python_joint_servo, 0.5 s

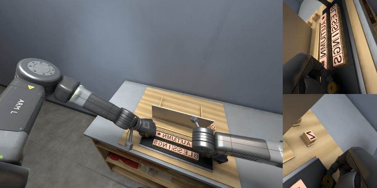R joints 63 51 -95 125 46 -113 157, 321 -281 904, 0 0 -100, 17 -99 0, 12, tips 15 28 124, 16 65 125, 7 45 64, -10 42 57, -22 42 51. L joints 96 25 -132 111 37 -21 40, 386 14 905, 20 4 -98, -17 99 1, 11, tips 16 -28 125, 15 -64 125, 6 -44 64, -10 -41 57, -22 -42 51. Torso joints 390. Base. Head 7 42. Camera 76 9 1488, 73 9 -67, 12 -99 0
right.servo_j([1.099, 0.887, -1.665, 2.179, 0.806, -1.973, 2.734])
right.gripper.move(0.012)
right.move_thumb(0.015, 0.028, 0.124)
right.move_index(0.016, 0.065, 0.125)
right.move_middle(0.007, 0.045, 0.064)
right.move_ring(-0.010, 0.042, 0.057)
right.move_little(-0.022, 0.042, 0.051)
left.servo_j([1.681, 0.430, -2.301, 1.944, 0.643, -0.366, 0.700])
left.gripper.move(0.011)
left.move_thumb(0.016, -0.028, 0.125)
left.move_index(0.015, -0.064, 0.125)
left.move_middle(0.006, -0.044, 0.064)
left.move_ring(-0.010, -0.041, 0.057)
left.move_little(-0.022, -0.042, 0.051)
torso.move(0.390)
base.move(0.000, 0.000, 0.000)
head.move(0.120, 0.739)

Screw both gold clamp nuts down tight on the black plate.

right.servo_j([1.233, 1.220, -1.964, 2.387, 0.274, -1.325, 1.861])
right.gripper.move(0.015)
right.move_thumb(0.015, 0.026, 0.125)
right.move_index(0.016, 0.067, 0.125)
right.move_middle(0.007, 0.045, 0.065)
right.move_ring(-0.010, 0.042, 0.058)
right.move_little(-0.022, 0.041, 0.051)
left.servo_j([1.340, 0.328, -1.924, 1.993, 0.505, -1.425, 1.511])
left.gripper.move(0.016)
left.move_thumb(0.016, -0.025, 0.124)
left.move_index(0.015, -0.069, 0.125)
left.move_middle(0.006, -0.044, 0.065)
left.move_ring(-0.010, -0.041, 0.058)
left.move_little(-0.021, -0.041, 0.052)
